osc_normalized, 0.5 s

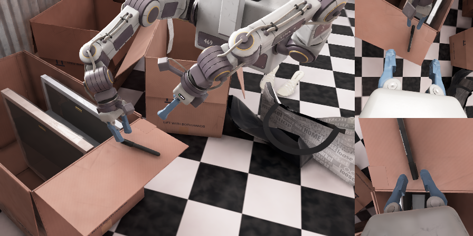R 498 -95 468, -7 35 -93, 98 21 1, 27. L 457 50 620, 12 -55 -82, -98 -21 0, 72. Camera 977 451 1106, -63 -46 -63, -61 79 4

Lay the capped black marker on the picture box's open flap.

[-0.050, -0.109, 0.365, -0.001, 0.006, 0.003, -1.00, 0.000, 0.000, 0.000, 0.000, 0.000, 0.000, -1.00]
